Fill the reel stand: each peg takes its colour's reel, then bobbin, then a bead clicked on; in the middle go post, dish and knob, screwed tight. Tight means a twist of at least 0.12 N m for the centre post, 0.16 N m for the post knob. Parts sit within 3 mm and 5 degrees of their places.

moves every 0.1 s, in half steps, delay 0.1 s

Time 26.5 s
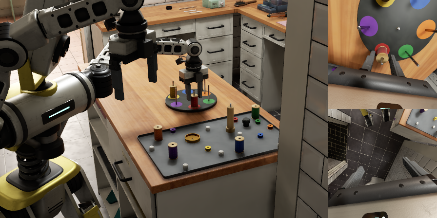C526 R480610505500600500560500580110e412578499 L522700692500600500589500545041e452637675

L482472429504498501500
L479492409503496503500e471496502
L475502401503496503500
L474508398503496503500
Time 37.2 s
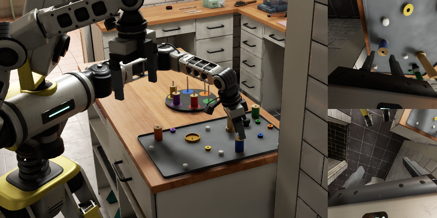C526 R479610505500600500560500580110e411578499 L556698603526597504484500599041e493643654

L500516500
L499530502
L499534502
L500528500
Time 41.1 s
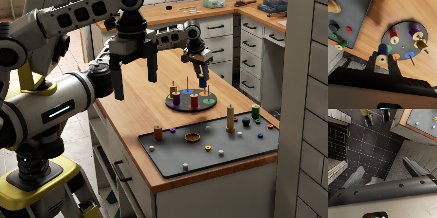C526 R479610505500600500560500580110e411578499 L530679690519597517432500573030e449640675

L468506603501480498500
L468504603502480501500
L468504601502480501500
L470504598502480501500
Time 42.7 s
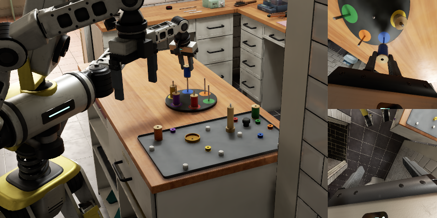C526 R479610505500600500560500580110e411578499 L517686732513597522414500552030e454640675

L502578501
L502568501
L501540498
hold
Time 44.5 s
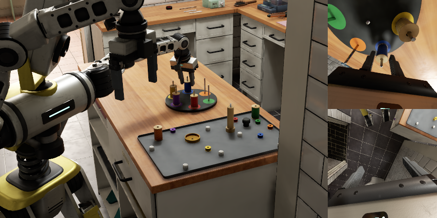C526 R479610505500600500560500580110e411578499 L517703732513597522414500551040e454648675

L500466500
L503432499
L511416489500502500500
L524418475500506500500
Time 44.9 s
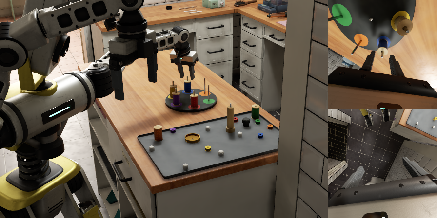C526 R479610505500600500560500580110e411578499 L517693732513597522414500552040e454645675

L546452451500510500500
L566490433500512500500
L576510424500514500500
L576516422500516500500
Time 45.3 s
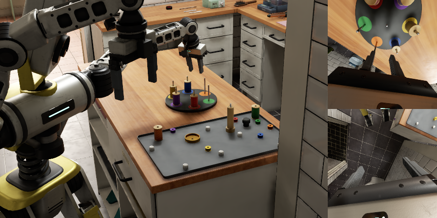C526 R479610505500600500560500580110e411578499 L528685720515597521419500558040e457641674

L575516421500516500500
L575514421500516500500
L574514423500516500500
L576514424500514500500
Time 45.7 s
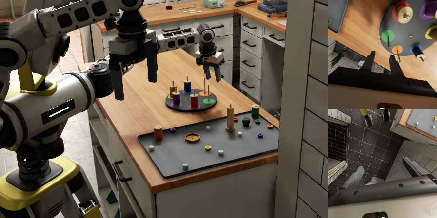C526 R479610505500600500560500580110e411578499 L545688703517597519426500568040e465641672

L576514424500514500500
L574514423500516500500
L574514423499516497500
L574516423499516497500
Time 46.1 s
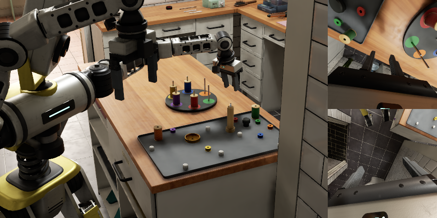C526 R479610505500600500560500580110e411578499 L561691686519597517435500576040e478641666

L573518425500514500500
L570518428500514500500
L554522441500512500500
L536524460500508500500
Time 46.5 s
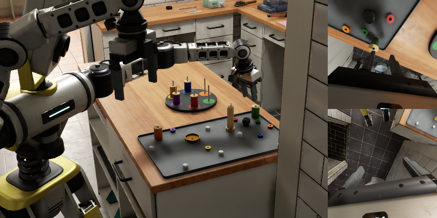C526 R480610505500600500560500580110e411578499 L577695669521597514443500582040e492642656

L520514482
L506504496
hold
hold
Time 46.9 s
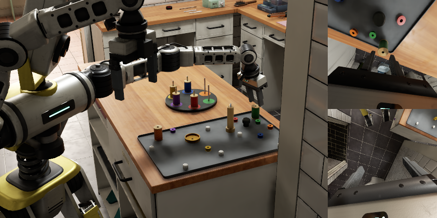C526 R479610505500600500560500580110e411578499 L580698666521597514445500584040e497643651

L499516502
L500532500
L500534500
L500528500
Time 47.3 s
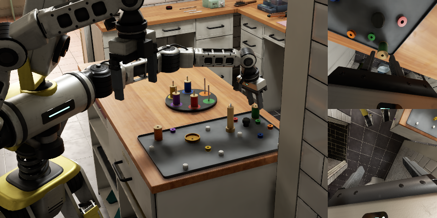C526 R479610505500600500560500580110e411578499 L580702666521597514445500584040e497643651

L500516500
L500504500
hold
L500498500500500500485
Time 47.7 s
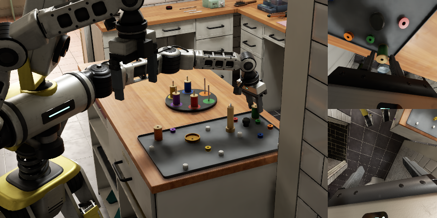C526 R479610505500600500560500580110e411578499 L580705666521597514445500584040e497644650

hold
L500500500
hold
L500500500500500500494
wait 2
L478486519
L454470543
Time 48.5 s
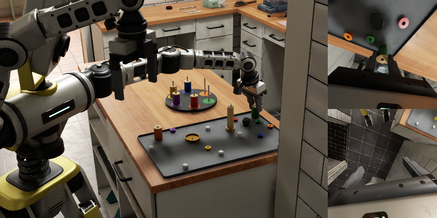C526 R479610505500600500560500580110e411578499 L580705666521597514445500584030e497644650

L435458559
L429456563
L427454564e427494552
L426454566e428500543
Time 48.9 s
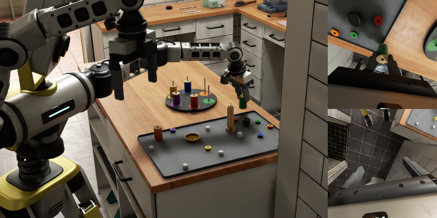C526 R479610505500600500560500580110e411578499 L568697678522597514445500584030e484641662

L426454566e433504537
L426454566e441498527
L426456566
L429458563
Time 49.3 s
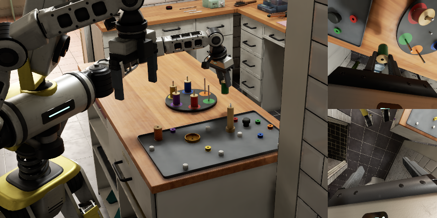C526 R479610505500600500560500580110e412578499 L551687692522597514445500584030e469641671

L442476551
L460494538
L480500520
hold
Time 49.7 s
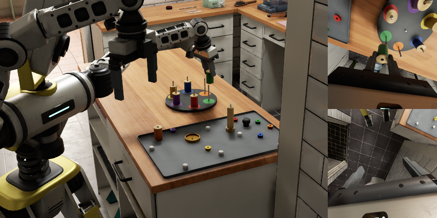C526 R479610505500600500560500580110e411578499 L539681704522597514445500584030e459640674

hold
hold
hold
L500506500
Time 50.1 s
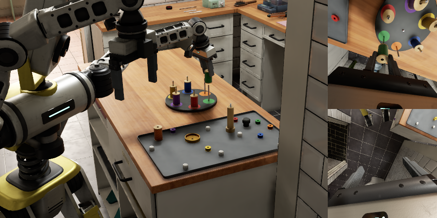C526 R479610505500600500560500580110e411578499 L538681704521597514445500584030e459640674

L500512500
L500518500
L500524500
L502548501
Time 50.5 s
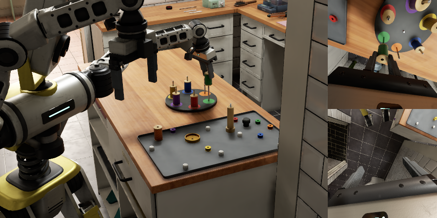C526 R479610505500600500560500580110e411578499 L538684704521597514445500584030e458640674

L500574500
L500580500
L500570500
L500540500
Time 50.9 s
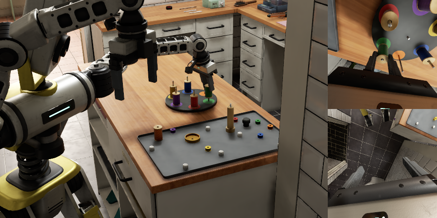C526 R479610505500600500560500580110e411578499 L538699704521597514445500584030e458643674

hold
hold
hold
hold
L499500502500500500511
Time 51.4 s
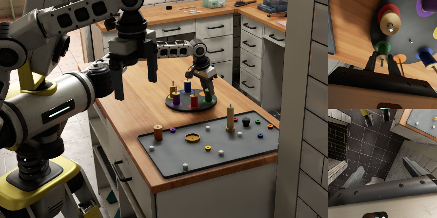C526 R479610505500600500560500580110e411578499 L538702704521597514445500584030e458644674

hold
L500500500
hold
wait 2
L499470497
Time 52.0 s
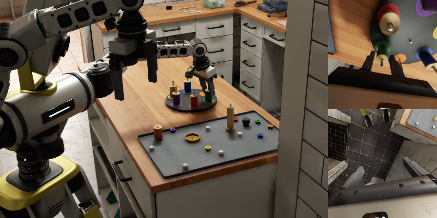C526 R479610505500600500560500580110e411578499 L538702704522597514445500584041e458644674

L496440494500502500500
L483426477498508506500e486490503
L469430456495512509500
L456456436492518514500
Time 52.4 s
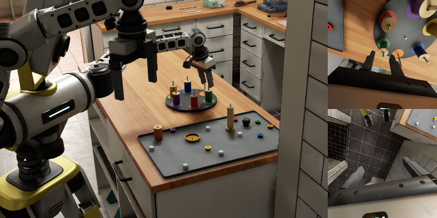C526 R479610505500600500560500580110e411578499 L536690701520597512449500586041e456642674

L446484422491522518500
L442504416490522520500
L441516414490524520500
L439520413490524520500e473506503
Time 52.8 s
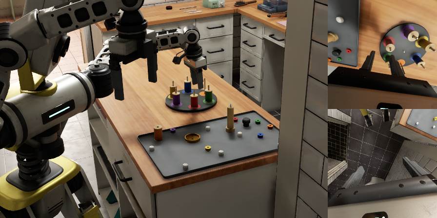C526 R479610505500600500560500580110e412578499 L524687684508600504463499593041e449640676

L438520415492524521500
L438520415494524521500
L438520415494524521500
L437518417493524523500
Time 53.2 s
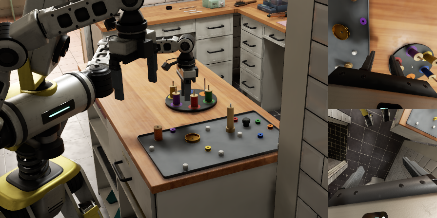C526 R479610505500600500560500580110e412578499 L508691663492600499483499598041e442640676

L439518417496524522500e503480499
L440518415498524523500e509474499
L437518417498524523500e518486498
L439518419498522523500e524496498
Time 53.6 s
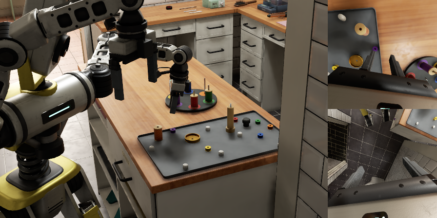C526 R479610505500600500560500580110e411578499 L497694647477597501499499600041e442636676

L443516423499522521500e532500499
L453512437500518517500
L468508456500512511500
L483506477500506506500
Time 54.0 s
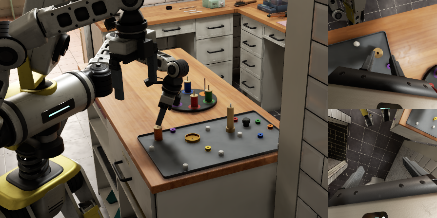C526 R479610505500600500560500580110e411577499 L485697633465593506514499599041e449636675

L495502492
hold
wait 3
L502500501
hold
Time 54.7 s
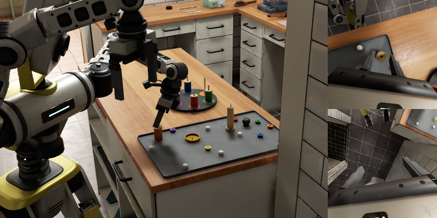C526 R479610505500600500560500580110e411577499 L484698631463593506515500599041e451635675

hold
hold
L500516500
L501532498
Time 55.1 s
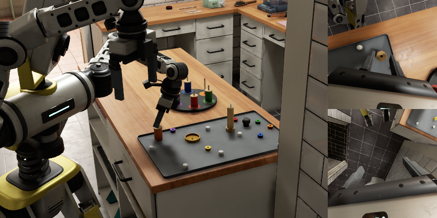C526 R479610505500600500560500580110e411577499 L484698631463593506515500599041e451636675

L500534500
L500526500
L500514500
hold
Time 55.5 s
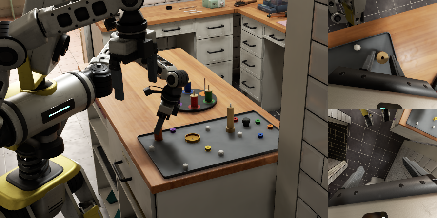C526 R479610505500600500560500580110e411577499 L484705631463593506516500599041e453635675

hold
L500500500500500500485
hold
hold
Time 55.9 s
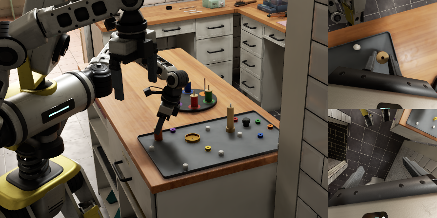C526 R479610505500600500560500580110e411577499 L484705631463593506515500599029e453635675

hold
hold
L500500500500500500496
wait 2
L502470505500502500500e489506502
L507440515500506500500e482502502
L518430537500516500500e483476500
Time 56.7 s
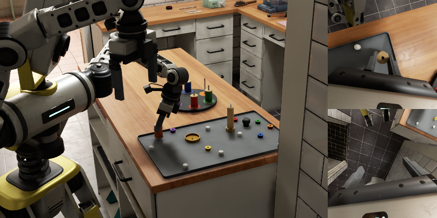C526 R479610505500600500560500580110e411577499 L485700631463593506517500599029e452636675

L529434558499524502500e489450496
L536450574499530502500e493440491
L542468582502536501500e498438489
L543480585503536499500e504442484
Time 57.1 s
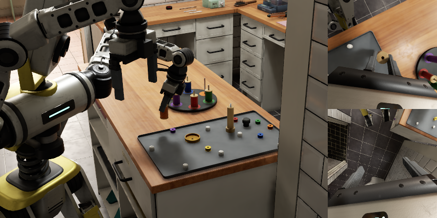C526 R479610505500600500560500580110e411578499 L493687647465593514539501592029e449624673

L546486583501536498500e504468491
L545486585501536498500e504488495
L545488585500536500500e507498498
L544488583500536500500e508506501
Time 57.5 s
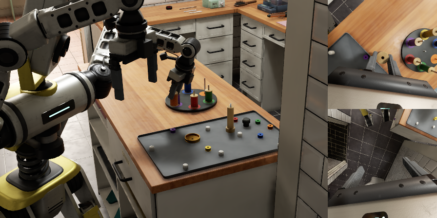C526 R479610505500600500560500580110e411578499 L501684664470593522559500581029e450619672

L544488583503538499500
L546486583503538499500
L546486583500536500500
L546488583500536500500
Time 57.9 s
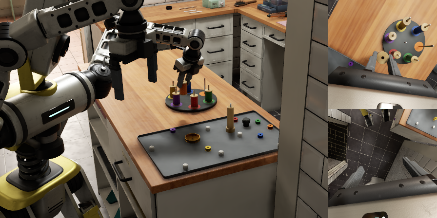C526 R479610505500600500560500580110e411578499 L511681682477593529579500561029e452620672

L546488583501536498500
L546488582501536498500
L546488582503536499500
L547488580503536499500
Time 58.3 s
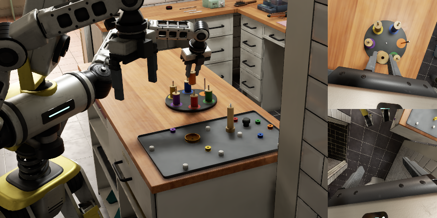C526 R479610505500600500560500580110e411578499 L521678700485593534592501538029e457621671

L547488580500536500500
L546492582500536500500
L546502577501534498500
L535518556503526499500
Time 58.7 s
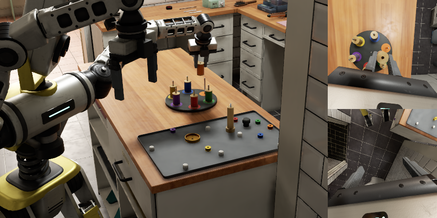C526 R479610505500600500560500580110e411578499 L531676718495593536599501512029e466625670

L520530533503516499500
L510522514
L505508504500502500500
hold
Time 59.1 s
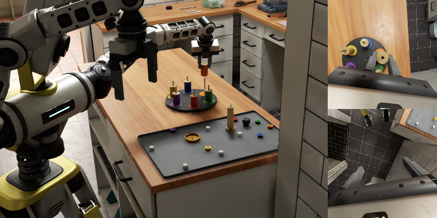C526 R479610505500600500560500580110e411578499 L535681725499593538600500502029e472630668

L501500498
hold
L500506500
L500512500
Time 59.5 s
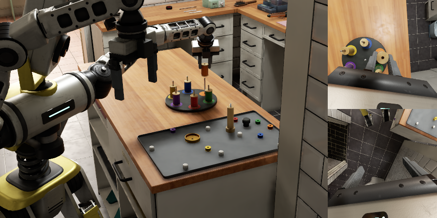C526 R479610505500600500560500580110e411578499 L535681725499593538600500502029e473630668

L501518498
L500524500
L500548500
L500574500
